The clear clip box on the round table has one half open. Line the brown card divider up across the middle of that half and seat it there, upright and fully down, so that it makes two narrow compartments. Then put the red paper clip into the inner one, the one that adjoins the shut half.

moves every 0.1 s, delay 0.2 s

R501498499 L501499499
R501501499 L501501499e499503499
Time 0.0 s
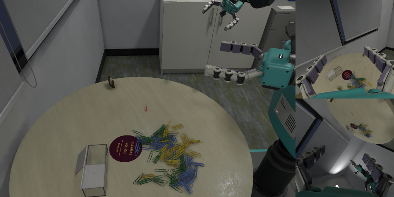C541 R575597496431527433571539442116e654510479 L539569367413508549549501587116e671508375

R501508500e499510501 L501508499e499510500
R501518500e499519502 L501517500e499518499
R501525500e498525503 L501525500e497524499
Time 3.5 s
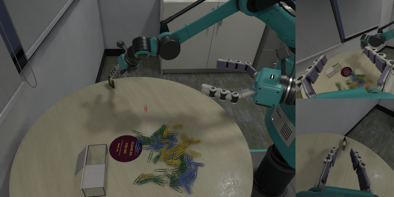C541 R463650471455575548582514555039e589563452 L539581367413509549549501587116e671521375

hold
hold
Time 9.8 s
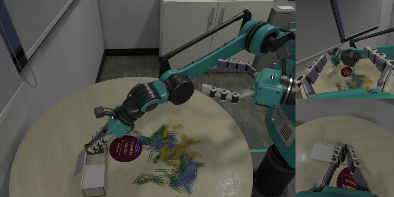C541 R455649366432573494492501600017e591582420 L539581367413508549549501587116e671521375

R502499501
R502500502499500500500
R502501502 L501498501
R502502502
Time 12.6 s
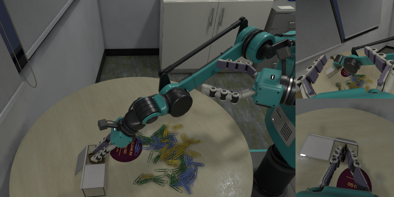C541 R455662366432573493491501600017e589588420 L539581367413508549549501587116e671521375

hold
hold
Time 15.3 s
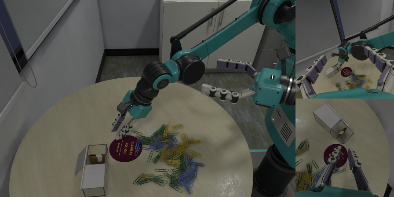C541 R474647380450586494444473578023e598561428 L539581367413508549549501587116e671521375

R516502526516464488500
R516503527515463488497
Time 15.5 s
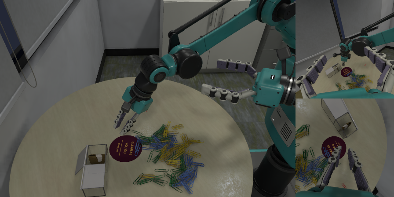C541 R477647385457590494428469562023e597560430 L539581367413508549549501587116e671521375

R516504526513462488500
R516504527512462488495
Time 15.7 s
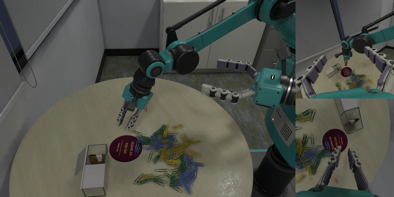C541 R479648389464593495415470543023e597560432 L539581367413508549549501587116e671521375

R516503527510462487500
R517503528509461487500
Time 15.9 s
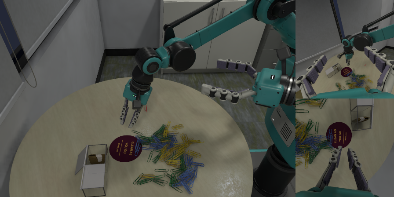C541 R482649393472596495406473521018e596560433 L539581367413508549549501587116e671521375

R517503528508461487500
R517503529506461488500
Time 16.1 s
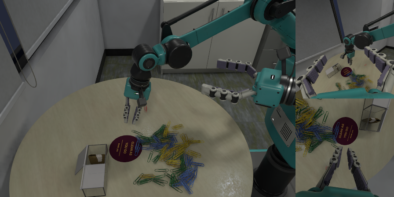C541 R484649397480598496402479499018e595561435 L539581367413508549549501587116e671521375

R516503530504461488500
R516503531502461487497
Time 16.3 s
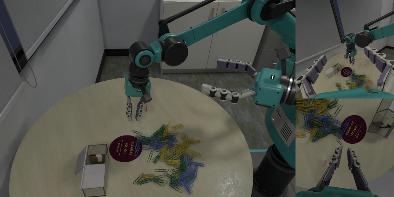C541 R487650402488599496404487476018e594562437 L539581367413508549549501587116e671521375

R516503532501460487500
R516503533500460487500
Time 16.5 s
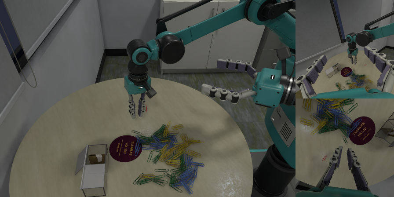C541 R489651407495600497411494456018e592563438 L539581367413508549549501587116e671521375

R516503534498460487500
R516504535497461487500
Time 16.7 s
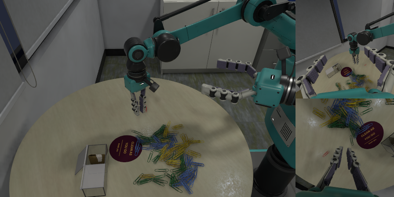C541 R492652412503600497423501437015e591564440 L539581367413508549549501587116e671521375

R516507537495461486500
R516510537494463487500
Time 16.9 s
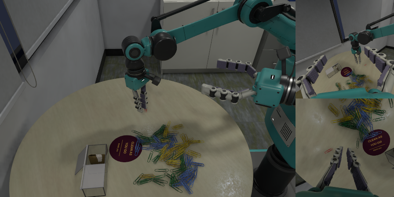C541 R494653417511599498439505421015e589566442 L539581367413508549549501587116e671521375

R515513536493465487500
R513516533493469489500
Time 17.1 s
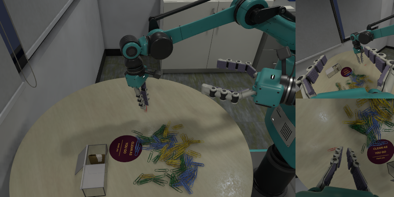C541 R497654423519598499458507409015e588568444 L539581367413508549549501587116e671521375

R512518529493473490500
R510520524494480492500
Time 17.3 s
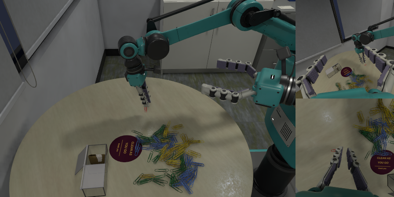C541 R499657429526596499477505403015e586571447 L539581367413508549549501587116e671521375

R509519518496487495500
R506515513
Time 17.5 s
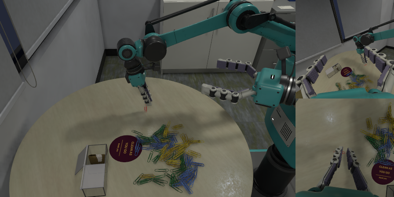C541 R501660434532595500492502400015e584574449 L539581367413508549549501587116e671521375

R504509507
hold
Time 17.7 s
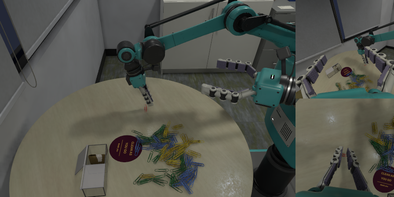C541 R502663437534594500499500400015e583577450 L539581367413508549549501587116e671521375

hold
hold
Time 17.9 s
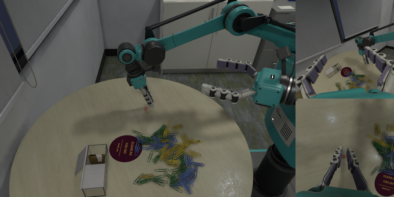C541 R502665438535594500500500400015e582577451 L539581367413508549549501587116e671521375

R501498500
R501499500
R500505500
R498512500
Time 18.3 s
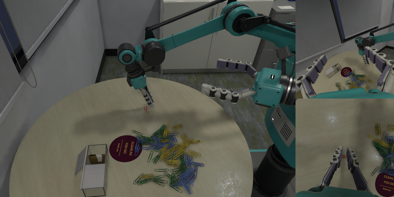C541 R502665438535594500500500400015e582578451 L539581367413508549549501587116e671521375

R497516501
R498515501
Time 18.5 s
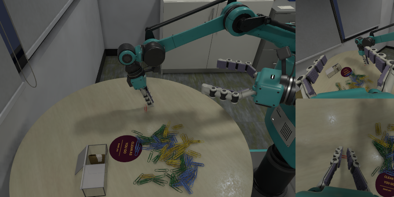C541 R502666438535594500500500400015e582578451 L539581367413508549549501587116e671521375

hold
hold
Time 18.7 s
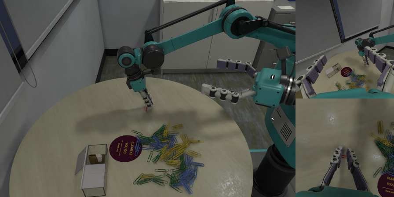C541 R502669438535594500500500400015e581580450 L539581367413508549549501587116e671521375

R498499500
R494499500500501501497
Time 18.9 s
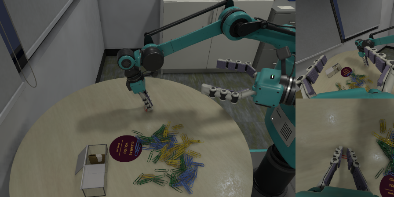C541 R501671438535594500500500400015e581582450 L539581367413508549549501587116e671521375

R491499500500507501500
R489499500500516501500
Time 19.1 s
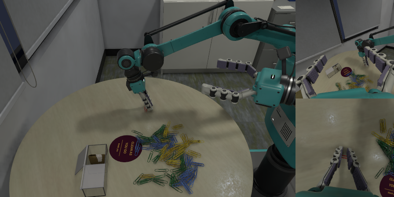C541 R501671438535594500500500400015e581582450 L540581367413508549549501587116e671521375

R489499501500524500500
R489499501500530500500
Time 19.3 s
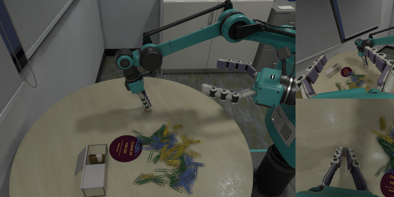C541 R499671438534594499497500400012e580584451 L539581367413508549549501587116e671521375

R489499502500533500500
R489499502500534501500
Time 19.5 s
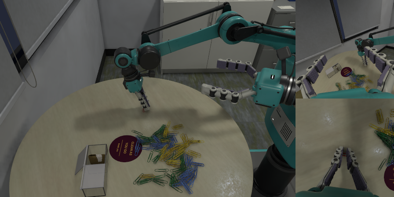C541 R497671438534594494483500402012e579587452 L539581367413508549549501587116e671521375

R489499503500534501500
R489499505500534500500
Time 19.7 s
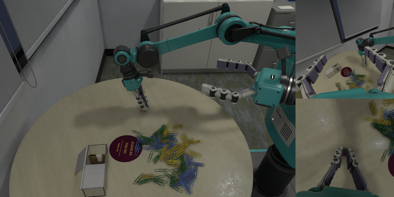C541 R495671438533594488465500407012e579588453 L539581367413508549549501587116e671521375

R490499505500533500500
R491499507500533500500
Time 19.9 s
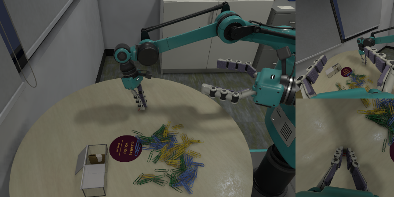C541 R494671438529594482447500415012e579587455 L539581367413508549549501587116e671521375

R491499508500533501500
R492499508500534500500
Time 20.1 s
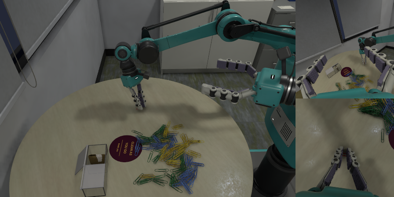C541 R492671439525594477432500426012e579587457 L539581367413508549549501587116e671521375

R493499509500534500500
R493499510500534500500
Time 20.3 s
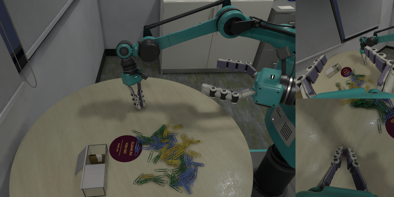C541 R490671440520594473420500440012e580584459 L539581367413508549549501587116e671521375

R494499510500534500500
R495499511500533500500
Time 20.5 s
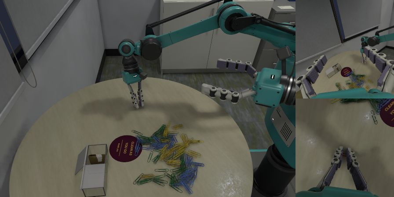C541 R489671442515594469410500457012e581581461 L539581367413508549549501587116e671521375

R497499512500533500500
R498499512500532500500
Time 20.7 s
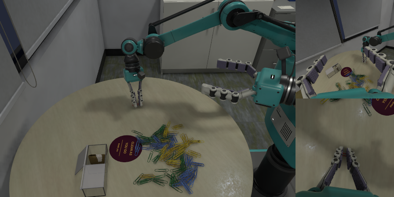C541 R488671443509594467403500475012e582577462 L539581367413508549549501587116e671521375

R500499513500524500500
R501499515
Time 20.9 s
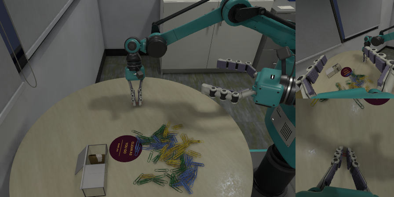C541 R487671445502594466400500494012e583574463 L539581367413508549549501587116e671521375

R502499518
R502499521
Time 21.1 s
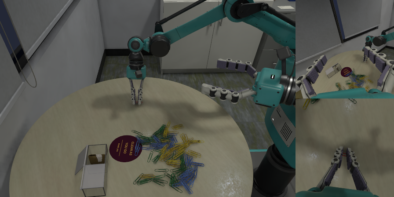C541 R487671447497594466400500508012e585571464 L539581367413508549549501587116e671521375

R503499523
R504499526
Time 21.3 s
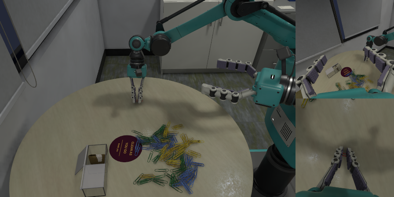C541 R487671450496594465401500511012e585570466 L539581367413508549549501587116e671521375

R504499529501500500500
R504499531
